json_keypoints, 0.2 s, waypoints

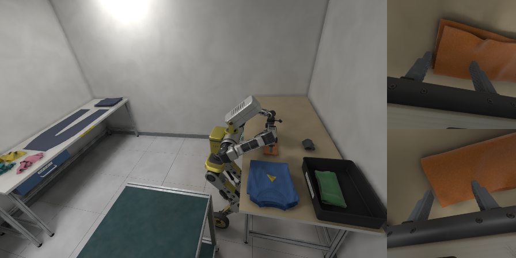R 337 178 855, 4 12 -99, -9 99 12, 72. L 318 376 855, 6 -12 -99, 8 -99 12, 72. Base. Camera 327 -1159 1913, -40 75 -54, 91 39 -13
{"right": {"points": [332.5, 162.5, 973.7, 341.3, 131.9, 849.2, 332.9, 223.2, 860.4]}, "left": {"points": [310.6, 390.3, 974.4, 322.3, 330.9, 861.0, 314.5, 421.9, 849.8]}, "base": [0.0, 0.0, 0.000]}

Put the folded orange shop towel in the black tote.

{"right": {"points": [333.6, 161.7, 967.7, 342.4, 131.0, 843.2, 334.0, 222.3, 854.4]}, "left": {"points": [310.7, 390.3, 968.4, 322.3, 330.9, 855.0, 314.5, 421.9, 843.9]}, "base": [0.0, 0.1, 0.000]}
